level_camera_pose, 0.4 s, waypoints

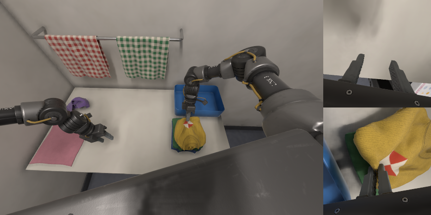R 168 680 371, -1 90 -44, -3 -44 -90, 6. L -302 639 222, 30 95 -2, 94 -30 14, 51. Base. Head -15 56. Camera 760, 0 83 56, 100 0 0
R542670343499590456497456410006 L424660306530595498594470514051 B500500500 E500500

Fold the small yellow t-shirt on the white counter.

R542673344499590456496456410005 L424660306531595498594469514051
